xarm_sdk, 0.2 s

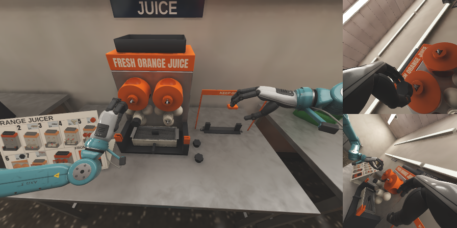R 505 -228 342, 26 51 -82, 37 73 58, 57, tips 16 11 124, 24 82 125, 6 83 125. L 516 219 321, 99 2 -16, -16 25 -95, 37, tips 15 -20 124, 24 -72 125, 7 -73 125. Base. Head 3 39. Camera 165 4 593, 77 4 -63, 5 -100 0
right.set_servo_cartesian([504.9, -227.9, 342.0, 144.9, 0.0, 153.2])
right.set_gripper_position(504)
right.move_thumb(15.6, 10.6, 124.2)
right.move_index(23.9, 82.2, 125.1)
right.move_middle(6.3, 82.7, 125.4)
left.set_servo_cartesian([516.2, 219.0, 320.6, -99.7, 14.7, -91.1])
left.set_gripper_position(331)
left.move_thumb(15.2, -20.1, 124.3)
left.move_index(24.1, -72.0, 125.3)
left.move_middle(6.6, -73.0, 125.2)
base.move(0.0, 0.0, 0.0)
head.move(2.8, 39.4)

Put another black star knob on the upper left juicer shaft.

right.set_servo_cartesian([504.7, -228.2, 342.0, 144.9, 0.0, 153.2])
right.set_gripper_position(506)
right.move_thumb(15.3, 10.3, 124.2)
right.move_index(23.9, 82.4, 125.1)
right.move_middle(5.8, 83.4, 125.0)
left.set_servo_cartesian([512.3, 200.6, 317.8, -91.7, 10.6, -89.8])
left.set_gripper_position(198)
left.move_thumb(16.1, -35.6, 121.2)
left.move_index(23.2, -65.0, 124.4)
left.move_middle(6.4, -64.8, 123.0)
base.move(0.1, 0.2, 0.0)
head.move(2.7, 39.4)
